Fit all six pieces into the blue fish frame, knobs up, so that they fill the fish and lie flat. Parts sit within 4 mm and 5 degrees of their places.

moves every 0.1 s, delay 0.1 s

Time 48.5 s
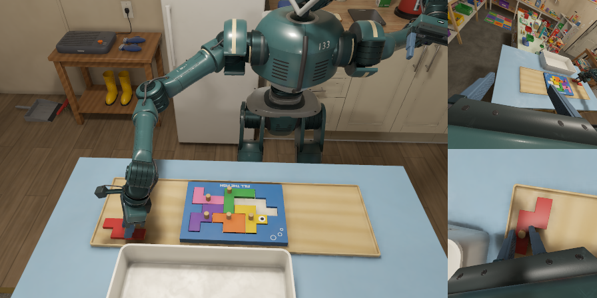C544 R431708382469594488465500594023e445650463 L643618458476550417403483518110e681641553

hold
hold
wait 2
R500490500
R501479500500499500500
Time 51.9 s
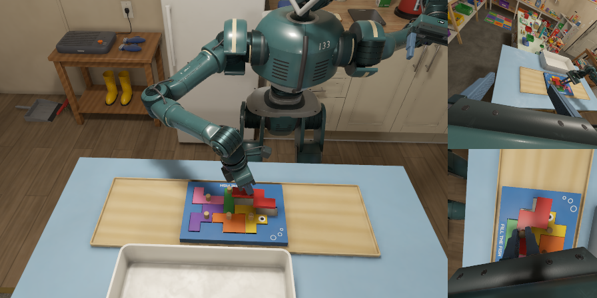C544 R518694408531594511532500405014e450650456 L643618458476550417403483518110e681641553

R500500500
hold
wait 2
R502502499501499499500
R504505498502499499500
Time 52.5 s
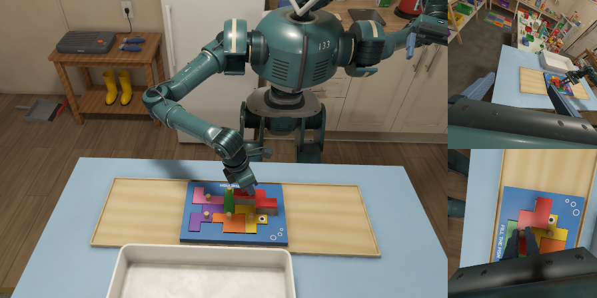C544 R519695408531594511534500406014e451651456 L643618458476550417403483518110e681641553

R503511499
R501516500
R500516500500500500500
R500512500
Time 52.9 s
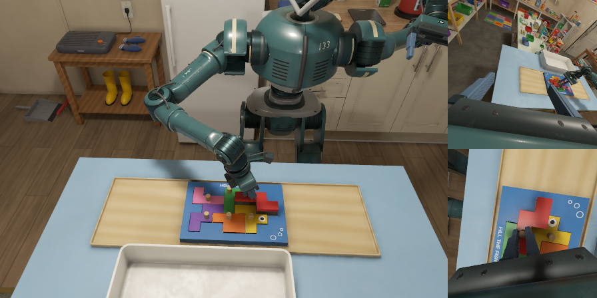C544 R520699408532594513535502406014e452653456 L643618458476550417403483518110e681641553

R500509500
R500507500
R500506500
R500505500
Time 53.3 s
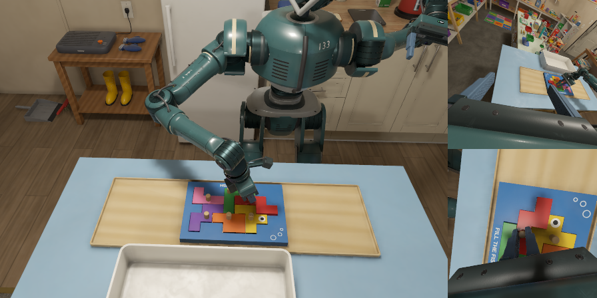C544 R520703408532594513534502406014e452654456 L643618458476550417403483518110e681641553

hold
hold
hold
R500502500500500500510
R500502500500500500509
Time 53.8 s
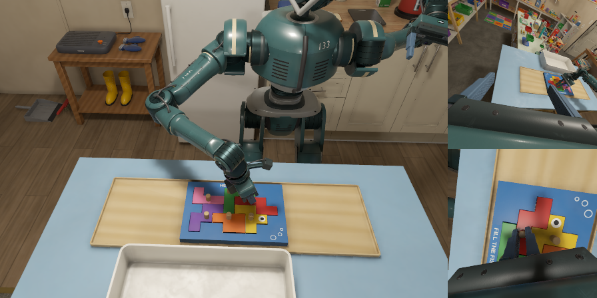C544 R520704408532594513535502406014e453655456 L643618458476550417403483518110e681641553

hold
hold
R500493501
R500483501
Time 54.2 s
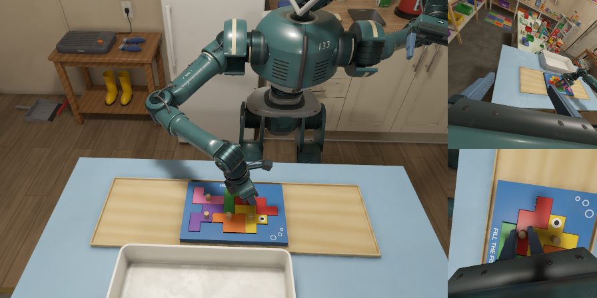C544 R520705408532594514535502406023e453655456 L643618458476550417403483518110e681641553

R499473500
R499467500
R500460503500502500538
R500451507501504500500
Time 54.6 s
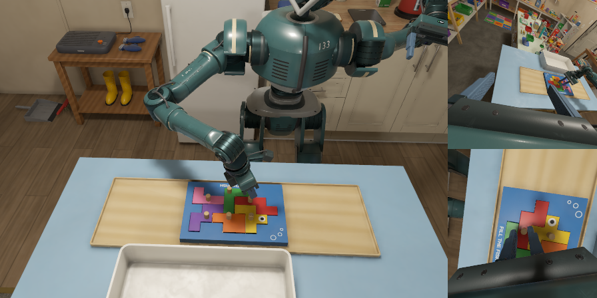C544 R520695408532594513535502406023e452651455 L643618458476550417403483518110e681641553

R499451514501507500500e491479504
R498457522500512500500e485479511
R496471530500517499500
R495487536501521499500
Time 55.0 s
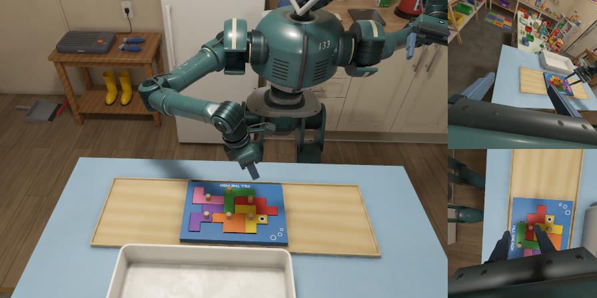C544 R519675414533594509524502403053e448643457 L643618458476550417403483518110e681641554

R496498535501521499500
R497502527501516499500
R498502517501510500500
hold
